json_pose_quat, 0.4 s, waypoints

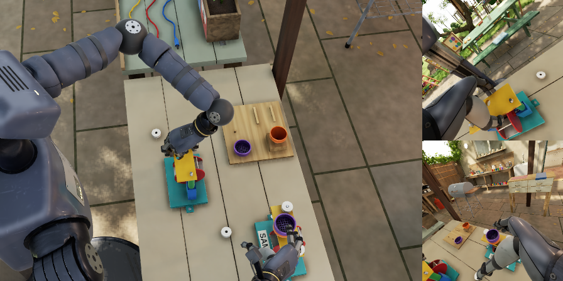R 500 -262 303, 7 76 -64, 100 -9 0, 96, tips 15 -12 123, 21 106 124, 4 106 125, -13 107 122, -28 104 102. L 429 119 174, 0 1 -100, 97 -25 0, 53, tips 15 -12 125, 24 -80 126, 7 -80 125, -10 -42 56, -22 -42 51. Base. Camera 189 -553 1403, 23 46 -86, 91 -41 2
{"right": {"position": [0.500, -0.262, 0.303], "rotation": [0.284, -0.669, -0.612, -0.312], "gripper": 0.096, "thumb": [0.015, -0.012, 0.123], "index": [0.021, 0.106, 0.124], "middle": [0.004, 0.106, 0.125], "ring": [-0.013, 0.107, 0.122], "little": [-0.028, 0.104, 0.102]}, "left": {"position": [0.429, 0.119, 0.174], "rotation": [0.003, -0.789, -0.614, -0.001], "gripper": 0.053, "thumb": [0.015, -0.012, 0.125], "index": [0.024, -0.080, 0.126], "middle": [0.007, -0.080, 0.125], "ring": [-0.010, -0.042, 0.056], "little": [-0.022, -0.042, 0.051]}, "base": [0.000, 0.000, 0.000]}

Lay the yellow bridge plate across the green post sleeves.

{"left": {"position": [0.429, 0.119, 0.165], "rotation": [0.002, -0.790, -0.614, -0.001], "gripper": 0.038, "thumb": [0.016, -0.023, 0.124], "index": [0.024, -0.075, 0.126], "middle": [0.006, -0.075, 0.124], "ring": [-0.010, -0.043, 0.056], "little": [-0.021, -0.041, 0.051]}}
